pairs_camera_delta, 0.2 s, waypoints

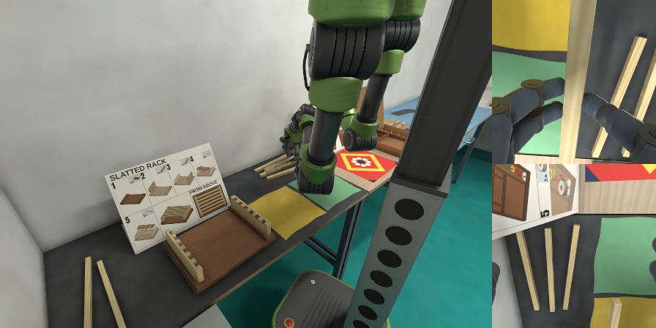R 379 -244 1310, 2 86 51, 68 36 -64, 126, tips 0 -75 146, 12 74 147, -12 74 147. L 211 -31 1164, 2 86 51, -61 -39 69, 11, tips 0 14 145, 12 -14 147, -12 -15 146. Base. Camera 734, -2 -86 -51

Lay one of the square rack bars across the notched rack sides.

R: position x=+0 y=+0 z=+0 thumb thumb_x=+0 thumb_y=+0 thumb_z=+0 index index_x=+0 index_y=+0 index_z=+0 middle middle_x=+0 middle_y=+0 middle_z=+0 | L: position x=-42 y=+36 z=-59 rotation rx=-0.4 ry=-0.5 rz=+0.0 grip=-11 thumb thumb_x=+0 thumb_y=-11 thumb_z=-4 index index_x=+0 index_y=+10 index_z=-4 middle middle_x=+0 middle_y=+10 middle_z=-3 | base forward=+0 left=+0 turn_left=+0.0
